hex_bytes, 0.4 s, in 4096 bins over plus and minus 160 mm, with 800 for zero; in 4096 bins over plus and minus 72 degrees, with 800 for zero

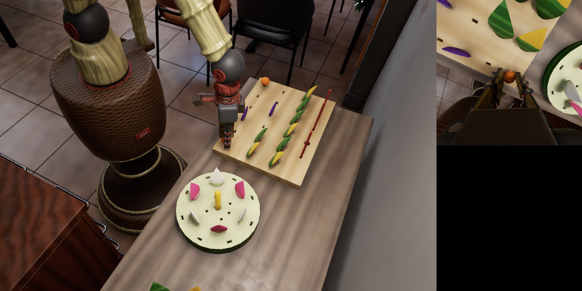R 19 758 602, 0 100 1, 4 1 -100, 30. Base. Camera 1640, -1 80 60, 100 1 0

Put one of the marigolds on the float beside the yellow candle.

7F88027BC800800800C7F800800800
